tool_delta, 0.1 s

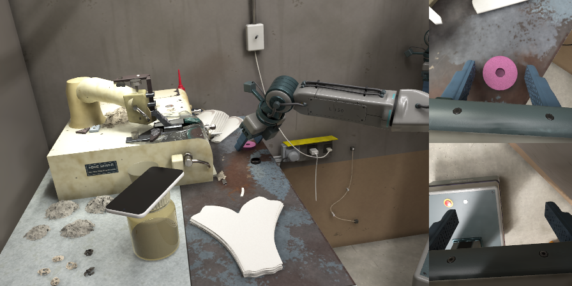R 775 471 1419, 0 100 0, 60 0 80, 110. L 62 437 991, -38 78 49, 79 0 61, 62. Camera 1212, -3 40 92, 100 8 0

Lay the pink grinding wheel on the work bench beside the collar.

R500500500 L500500500
